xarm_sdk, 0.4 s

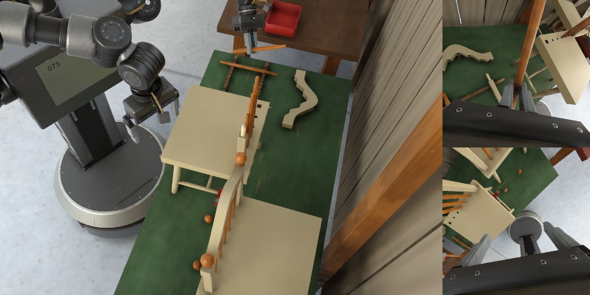R 455 30 534, 0 0 -100, 0 -100 0, 110. L 280 551 293, 62 -36 -70, -17 -93 33, 13. Base. Camera 981 -229 1375, -38 34 -86, 66 75 1
right.set_servo_cartesian([455.4, 30.3, 534.1, 180.0, 0.0, 0.0])
right.set_gripper_position(850)
left.set_servo_cartesian([279.6, 550.6, 293.0, 155.0, -39.4, 6.3])
left.set_gripper_position(98)
base.move(0.0, 0.0, 0.0)

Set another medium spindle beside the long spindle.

right.set_servo_cartesian([455.6, 30.2, 533.8, 180.0, 0.0, 0.0])
left.set_servo_cartesian([337.7, 497.2, 365.2, 148.4, -54.2, -0.2])
left.set_gripper_position(0)
